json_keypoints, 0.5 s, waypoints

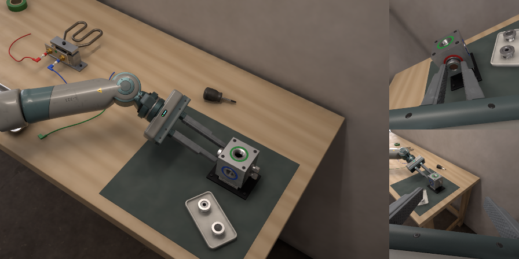R 440 -563 334, 73 54 -43, 57 -82 -6, 128. L 697 -169 65, 5 -94 -34, -94 7 -33, 29. Camera 125 -377 906, 56 26 -78, 48 -87 5
{"right": {"points": [352.4, -627.3, 386.0, 397.5, -502.2, 339.2, 481.5, -623.7, 329.6]}, "left": {"points": [690.3, -56.6, 105.7, 673.7, -167.4, 56.4, 719.6, -170.8, 72.7]}}

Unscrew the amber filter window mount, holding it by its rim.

{"right": {"points": [352.0, -627.0, 386.3, 397.0, -501.9, 339.4, 481.2, -623.3, 329.9]}, "left": {"points": [723.0, -59.8, 102.6, 687.2, -168.9, 66.4, 705.2, -170.2, 57.8]}}
